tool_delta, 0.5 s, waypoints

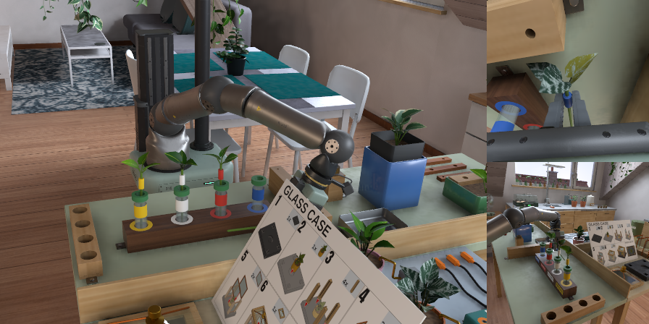R 129 648 1105, -46 88 -6, 24 6 -97, 12. Camera 711, 2 41 91, 100 -4 0

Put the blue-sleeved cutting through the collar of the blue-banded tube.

R411456382518460444499
